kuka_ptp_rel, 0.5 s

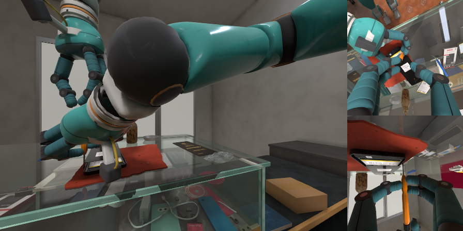R joints 104 45 -94 127 23 -65 12, 480 47 49, 76 44 -47, -49 87 2, 6, tips 0 -14 130, 12 9 130, -12 9 131. L joints 120 42 -86 77 -63 94 120, 478 51 146, -1 0 -100, 49 87 0, 19, tips 0 19 146, 12 -17 147, -12 -18 146. Torso joints 484. Base. Head -22 0. Camera 191 -34 113, 92 -38 0, -38 -92 0

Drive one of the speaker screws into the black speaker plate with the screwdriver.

R: PTP_REL {A1 2.35, A2 -0.49, A3 0.18, A4 -1.96, A5 6.69, A6 1.84, A7 -2.78}
R: GRIP(0.0)
L: PTP_REL {A1 -1.31, A2 0.16, A3 -0.48, A4 1.80, A5 -0.90, A6 -1.82, A7 0.82}
L: GRIP(19.7)
